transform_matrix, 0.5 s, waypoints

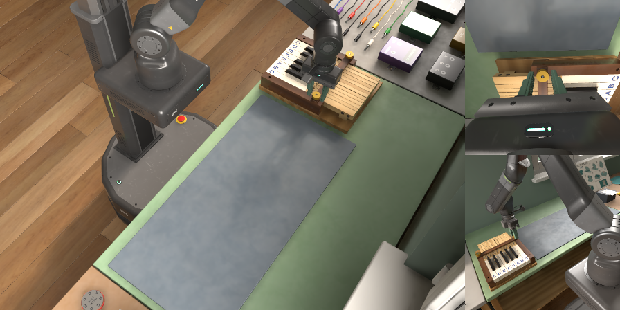R 525 198 92, 0 0 -100, -100 -7 0, 34. Base. Camera 918 -766 1258, -33 45 -83, 81 59 -1
matrix: 0.070 -0.998 -0.002 0.525 -0.998 -0.070 -0.004 0.198 0.004 0.002 -1.000 0.092; gripper: 0.034
base: 0.000 0.000 0.000

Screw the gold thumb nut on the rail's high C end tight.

matrix: 0.907 -0.422 0.002 0.524 -0.422 -0.907 -0.005 0.198 0.004 0.004 -1.000 0.092
